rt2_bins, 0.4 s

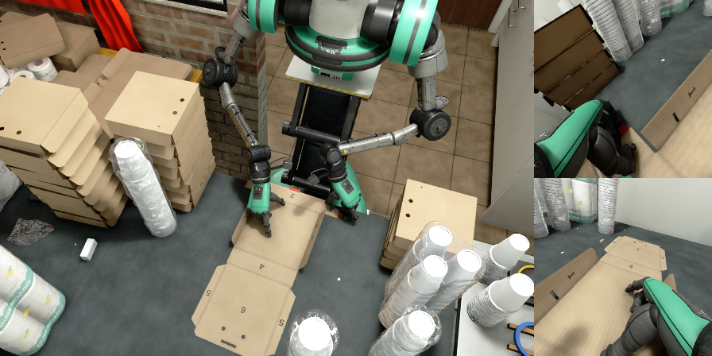R 462 -31 11, 2 43 -90, 100 -1 1, 76, tips 17 -17 121, 15 105 123, 7 44 74, -10 40 66, -22 39 59. L 366 154 -1, 15 -9 -98, -36 -93 3, 23, tips 16 -20 106, 16 -73 108, 6 -43 74, -9 -39 64, -21 -38 58. Base. Camera 1053 185 1192, -51 -21 -83, -35 94 -2

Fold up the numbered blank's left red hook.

0 128 128 128 128 128 128 93 128 128 128 128 128 128 128 128 128 128 128 128 128 128 128 127 126 126 128 128 128 191 128 128 128 128 128 128 128 128 128 127 127 129 128 128 129 128 128 128
